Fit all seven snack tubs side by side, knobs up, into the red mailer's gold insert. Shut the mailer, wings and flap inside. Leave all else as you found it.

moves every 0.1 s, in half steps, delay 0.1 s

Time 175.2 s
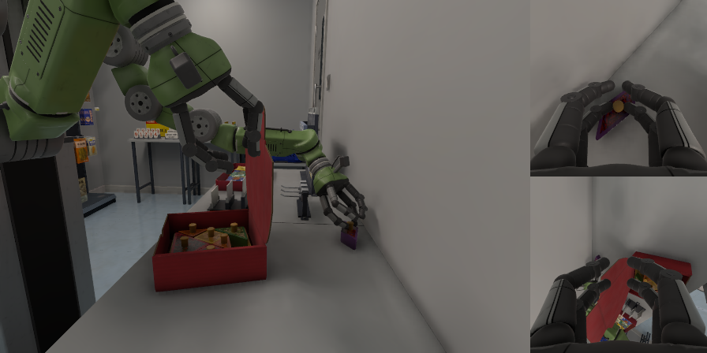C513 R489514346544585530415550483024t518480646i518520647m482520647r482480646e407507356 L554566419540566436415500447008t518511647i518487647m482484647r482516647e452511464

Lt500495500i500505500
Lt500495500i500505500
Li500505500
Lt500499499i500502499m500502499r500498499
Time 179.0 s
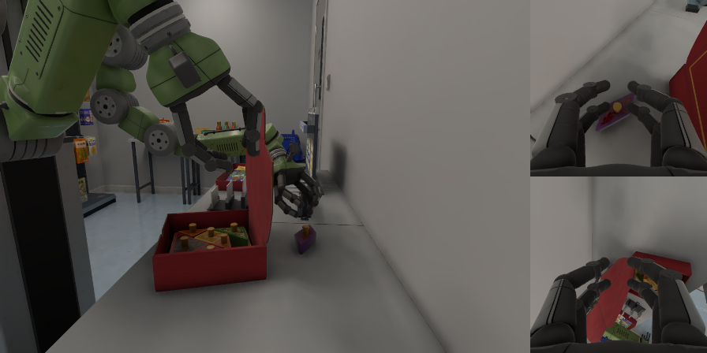C513 R489514346544585530415550483024t518480646i518520647m482520647r482480646e407507356 L523558414537557426411500455024t518520646i518480647m482480647r482520646e423522466

hold
hold
hold
hold
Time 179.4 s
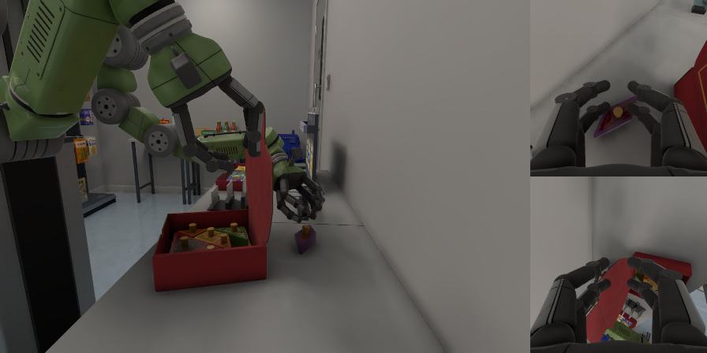C513 R489514346544585530415550483024t518480646i518520647m482520647r482480646e407507356 L524559412539556427412500453024t518520646i518480647m482480647r482520646e423523465

hold
L498514500
L498528500
L498534500
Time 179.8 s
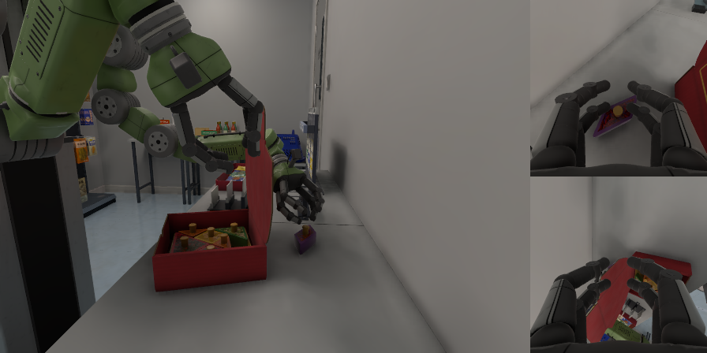C513 R489514346544585530415550483024t518480646i518520647m482520647r482480646e407507356 L524560412539556427412500453024t518520646i518480647m482480647r482520646e423523465

L498528502
L498516502
hold
hold
